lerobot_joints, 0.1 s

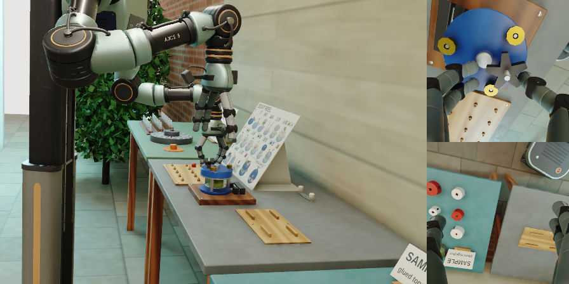R joints 0 54 125 59 -108 -91, 383 -371 349, 3 0 -100, -50 87 -1, 126, tips 0 -75 146, 12 74 147, -12 74 147. L joints -11 15 107 15 -96 39, 359 306 138, 0 1 -100, -82 -57 0, 48, tips 0 34 146, 12 -31 147, -12 -31 147. Torso joints 930. Base. Camera 407 -1477 519, -2 98 -18, 100 4 7
{"right_j1.pos": 0.1, "right_j2.pos": 54.2, "right_j3.pos": 125.1, "right_j4.pos": 58.8, "right_j5.pos": -108.3, "right_j6.pos": -90.6, "right_grip.pos": 100, "right_thumb_x.pos": 0.0, "right_thumb_y.pos": -74.9, "right_thumb_z.pos": 145.6, "right_index_x.pos": 11.5, "right_index_y.pos": 73.7, "right_index_z.pos": 146.7, "right_middle_x.pos": -11.5, "right_middle_y.pos": 73.7, "right_middle_z.pos": 146.7, "left_j1.pos": -10.8, "left_j2.pos": 15.4, "left_j3.pos": 107.0, "left_j4.pos": 15.0, "left_j5.pos": -95.7, "left_j6.pos": 39.1, "left_grip.pos": 38, "left_thumb_x.pos": 0.0, "left_thumb_y.pos": 33.9, "left_thumb_z.pos": 146.0, "left_index_x.pos": 11.5, "left_index_y.pos": -31.1, "left_index_z.pos": 146.5, "left_middle_x.pos": -11.5, "left_middle_y.pos": -31.3, "left_middle_z.pos": 146.6, "t1.pos": 930.0, "forward.pos": 0.0, "left.pos": 0.0, "turn_left.pos": 0.0}

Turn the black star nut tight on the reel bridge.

{"right_j1.pos": 0.2, "right_j2.pos": 53.9, "right_j3.pos": 125.0, "right_j4.pos": 58.6, "right_j5.pos": -108.5, "right_j6.pos": -90.8, "right_grip.pos": 100, "right_thumb_x.pos": 0.0, "right_thumb_y.pos": -74.9, "right_thumb_z.pos": 145.6, "right_index_x.pos": 11.5, "right_index_y.pos": 73.6, "right_index_z.pos": 146.8, "right_middle_x.pos": -11.5, "right_middle_y.pos": 73.6, "right_middle_z.pos": 146.8, "left_j1.pos": -11.2, "left_j2.pos": 20.2, "left_j3.pos": 106.1, "left_j4.pos": 19.8, "left_j5.pos": -93.7, "left_j6.pos": 49.1, "left_grip.pos": 38, "left_thumb_x.pos": 0.0, "left_thumb_y.pos": 34.0, "left_thumb_z.pos": 146.3, "left_index_x.pos": 11.5, "left_index_y.pos": -31.4, "left_index_z.pos": 146.6, "left_middle_x.pos": -11.5, "left_middle_y.pos": -31.0, "left_middle_z.pos": 146.5, "t1.pos": 930.0, "forward.pos": 0.0, "left.pos": 0.1, "turn_left.pos": 0.0}
